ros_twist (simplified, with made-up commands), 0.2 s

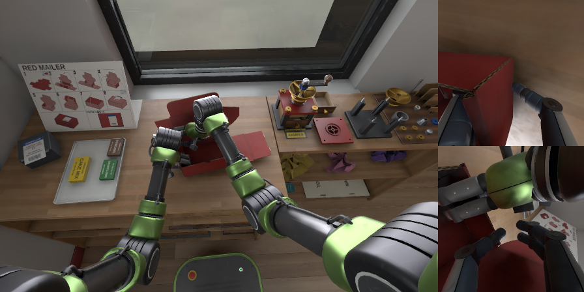R 586 116 121, 10 79 -60, 8 60 80, 18, tips 0 -17 146, 12 17 147, -12 17 147. L 530 104 18, 12 -35 -93, -3 93 -36, 10, tips 0 9 143, 12 -20 146, -12 -17 146. Base. Camera 103 -7 819, 54 -6 -84, -10 -99 0

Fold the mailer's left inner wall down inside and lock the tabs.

right_twist: {linear: {x: -0.002, y: 0.034, z: -0.010}, angular: {x: 0.00, y: 0.00, z: 0.15}}
right_gripper: {position: 0.018}
right_thumb: {thumb_x: 0.000, thumb_y: 0.000, thumb_z: 0.000}
right_index: {index_x: 0.000, index_y: 0.000, index_z: 0.000}
right_middle: {middle_x: 0.000, middle_y: 0.000, middle_z: 0.000}
left_twist: {linear: {x: 0.000, y: 0.000, z: 0.000}, angular: {x: 0.00, y: 0.00, z: 0.00}}
left_gripper: {position: 0.000}
left_thumb: {thumb_x: 0.000, thumb_y: 0.000, thumb_z: 0.000}
left_index: {index_x: 0.000, index_y: 0.000, index_z: 0.000}
left_middle: {middle_x: 0.000, middle_y: 0.000, middle_z: 0.000}
cmd_vel: {linear: {x: 0.000, y: 0.000}, angular: {z: 0.00}}
